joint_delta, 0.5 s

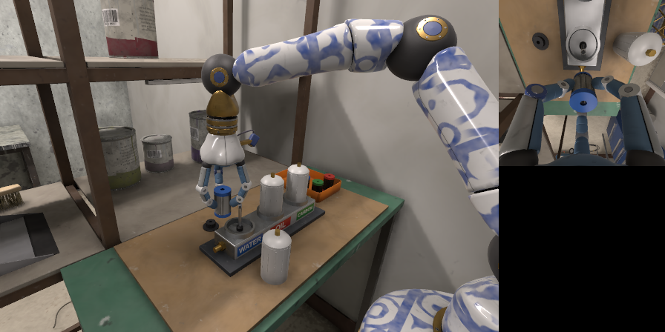R joints 27 41 65 88 -37 75 -108, 537 121 173, 0 1 -100, -86 51 0, 29, tips 0 -20 146, 21 13 146, -19 11 146. Torso joints 472. Base. Camera 151 445 460, 64 -67 -38, -72 -70 3

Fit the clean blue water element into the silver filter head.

R565477502499524516472485t500510496i488493495m512492494 B500500500
